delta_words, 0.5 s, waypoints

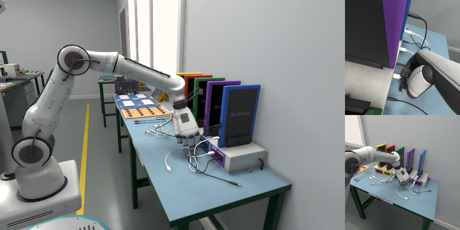R 114 418 857, 21 90 39, 19 36 -92, 0, tips 19 56 155, 27 73 157, 9 62 94, -14 60 84, -31 58 76. Base. Camera 452, 1 30 95, 100 -2 0

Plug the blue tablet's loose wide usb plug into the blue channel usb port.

R left 2 tipaway 0 open 2t506493500i498512500m500498508r500495508l500498508 B501500500
